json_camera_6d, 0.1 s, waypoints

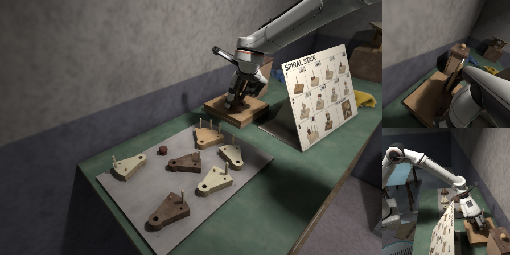R 178 -116 914, -21 69 69, 59 -47 66, 91, tips 23 11 177, 34 124 178, 9 122 178, -15 61 79, -31 59 72. Base. Camera 1349, -1 -83 -56
{"arm": {"position": [0.178, -0.116, 0.914], "rotation": [-0.778, -0.548, 0.308, 0.591, -0.471, 0.655], "gripper": 0.091, "thumb": [0.023, 0.011, 0.177], "index": [0.034, 0.124, 0.178], "middle": [0.009, 0.122, 0.178], "ring": [-0.015, 0.061, 0.079], "little": [-0.031, 0.059, 0.072]}, "base": [0.000, 0.000, 0.000]}

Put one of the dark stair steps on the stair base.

{"arm": {"position": [0.178, -0.105, 0.922], "rotation": [-0.782, -0.547, 0.299, 0.584, -0.475, 0.658], "gripper": 0.075, "thumb": [0.023, 0.033, 0.176], "index": [0.030, 0.110, 0.178], "middle": [0.011, 0.112, 0.177], "ring": [-0.015, 0.061, 0.079], "little": [-0.031, 0.059, 0.073]}, "base": [0.001, 0.001, 0.000]}
